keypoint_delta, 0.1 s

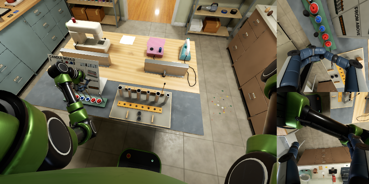R 373 182 66, 0 100 0, 18 0 98, 126, tips 0 -75 146, 12 74 147, -12 74 147. L -382 705 457, -3 100 -8, 62 8 78, 0, tips 0 9 129, 12 -2 127, -12 -11 131. Base. Head 10 59. Camera 1769, 0 86 52, 100 0 0

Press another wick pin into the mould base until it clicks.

R500500500 L501501505500499487500497487t500494497i500500500m500513492 B500500500 E500500
